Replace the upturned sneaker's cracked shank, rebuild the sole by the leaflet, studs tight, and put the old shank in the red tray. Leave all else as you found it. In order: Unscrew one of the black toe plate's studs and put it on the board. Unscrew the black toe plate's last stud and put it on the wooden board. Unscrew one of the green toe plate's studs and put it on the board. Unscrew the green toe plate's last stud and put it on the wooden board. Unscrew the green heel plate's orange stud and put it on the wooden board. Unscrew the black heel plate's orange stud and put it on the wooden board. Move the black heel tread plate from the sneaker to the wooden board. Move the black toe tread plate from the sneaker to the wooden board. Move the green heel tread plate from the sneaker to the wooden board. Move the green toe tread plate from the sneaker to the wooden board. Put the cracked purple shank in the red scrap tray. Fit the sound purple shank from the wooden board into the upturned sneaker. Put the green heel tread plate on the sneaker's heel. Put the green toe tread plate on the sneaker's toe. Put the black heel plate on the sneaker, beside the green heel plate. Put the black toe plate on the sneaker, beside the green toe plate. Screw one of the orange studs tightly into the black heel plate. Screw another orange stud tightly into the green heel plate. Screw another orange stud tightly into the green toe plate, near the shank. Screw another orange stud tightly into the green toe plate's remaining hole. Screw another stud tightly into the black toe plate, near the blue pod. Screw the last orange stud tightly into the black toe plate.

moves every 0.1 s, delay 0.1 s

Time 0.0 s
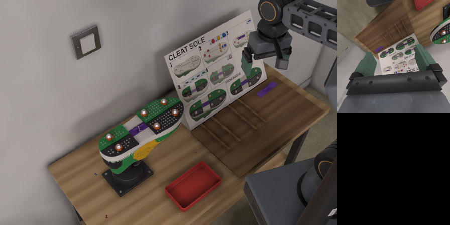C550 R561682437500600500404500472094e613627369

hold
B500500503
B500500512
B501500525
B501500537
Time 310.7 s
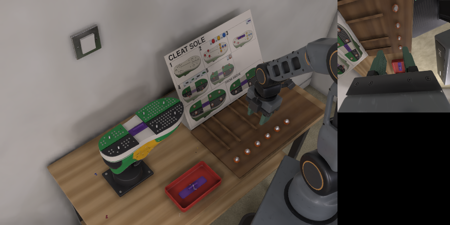C550 R572743442499600501564501423041e592629386

R546537532
R546537532
R546536532
R543534530500500498496
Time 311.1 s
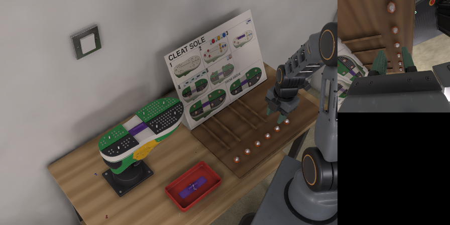C550 R592759455499600500564501423038e595636407

R534527523
R523519516
R512509508
R504503503
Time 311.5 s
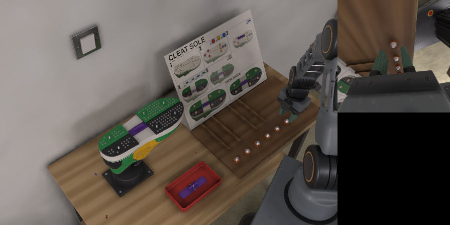C550 R605770464500600499564500423034e602645421

hold
hold
R500511500
R500521500
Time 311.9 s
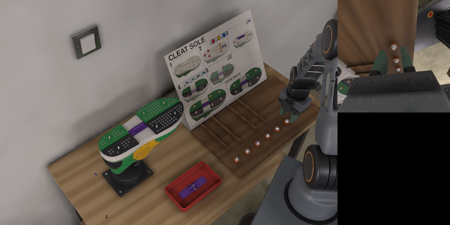C550 R605770464500600500564500423034e602646422

R500521501
R500515500
R500507499
R500502500
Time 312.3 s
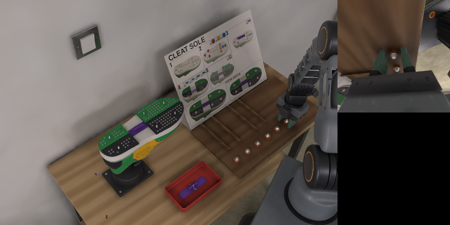C550 R605778464500600500564500423034e603651428

hold
R500500500500500500466
hold
hold
hold
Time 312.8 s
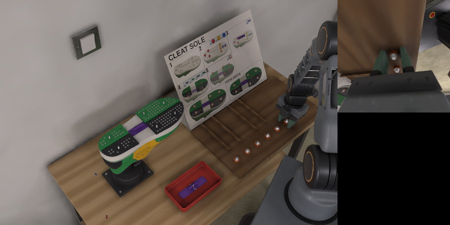C550 R605779464500600500564500423026e603652428

hold
hold
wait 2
R499488500500496500500
R496475498500492500500
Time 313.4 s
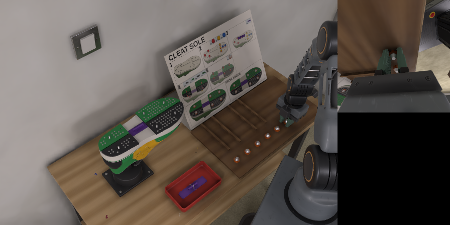C550 R605779464500600500564500423018e603652428

R483470490500487500500
R469470483500483500500
R457471477500481500500
R450473472500480501500
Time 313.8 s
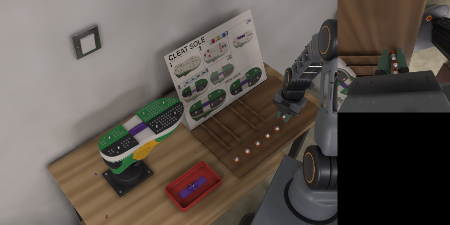C550 R598766461500600500577500436018e598642418

R448474471499479501500
R448474471499479500500
R447473471499479500500
R447473471499480501500
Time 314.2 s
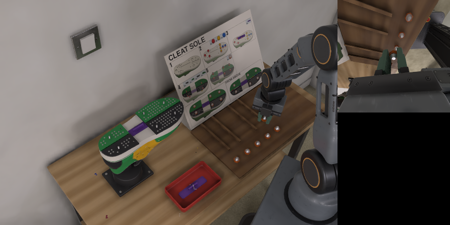C550 R576754449501600501593500463018e589634402

R447473471499480501500
R448473471499479501500
R447473471499479501500
R447474471499480501500
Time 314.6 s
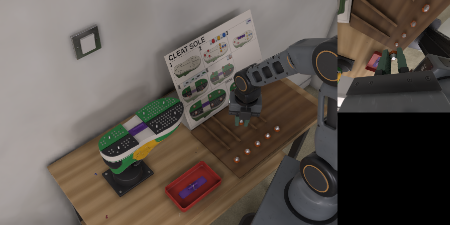C550 R553742436501600500600499494018e586630388

R447473472499480501500
R447473472500480501500
R446475472500480500500
R445478474499480500500
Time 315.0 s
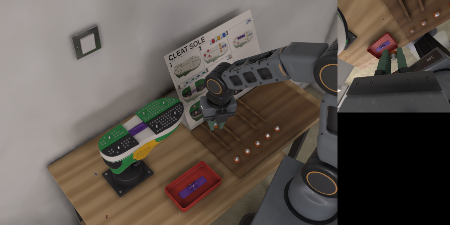C550 R529730424500600501597500525018e584629382

R442480476499479501500
R440483477499479501500
R439488479499479500500
R437492482500478500500
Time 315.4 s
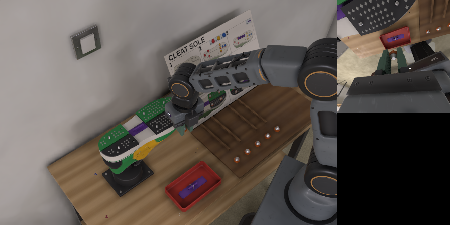C550 R504721413500600500584500554018e573632382

R436496484500478501500
R436499486500479501500
R438503488500479501500
R444507489500480501500
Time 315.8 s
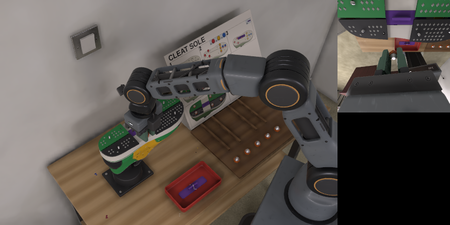C550 R477719406501600500562499579018e554642384

R464515493499484501500
R484521498499489501500
R496514501500495501500
R499505500
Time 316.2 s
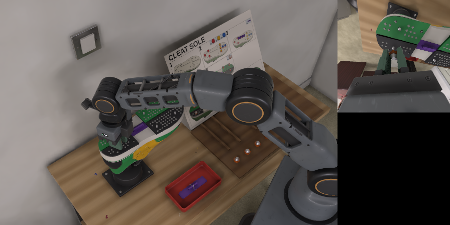C550 R460725403500600500541500591018e541654385

hold
hold
hold
hold
R500502501
